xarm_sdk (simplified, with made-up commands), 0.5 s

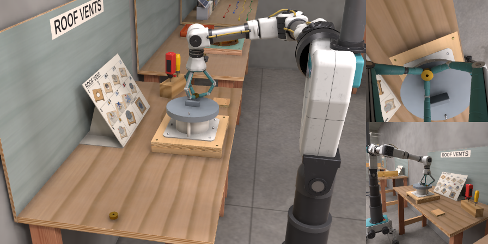R 462 -624 132, -1 1 -100, -67 75 1, 21, tips 0 -17 166, 16 8 166, -14 9 166. Base. Camera 134 1033 850, 20 -88 -43, -97 -23 0
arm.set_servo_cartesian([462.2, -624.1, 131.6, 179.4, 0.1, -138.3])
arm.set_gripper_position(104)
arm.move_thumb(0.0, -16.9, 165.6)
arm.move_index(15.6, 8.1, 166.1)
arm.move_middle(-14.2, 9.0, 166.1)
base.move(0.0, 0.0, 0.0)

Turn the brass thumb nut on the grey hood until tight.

arm.set_servo_cartesian([462.0, -623.8, 132.9, 179.5, -0.3, -208.6])
arm.set_gripper_position(31)
arm.move_thumb(0.0, -1.9, 156.6)
arm.move_index(-3.6, -1.9, 154.1)
arm.move_middle(3.5, -2.6, 154.0)
base.move(0.0, -0.1, 0.0)
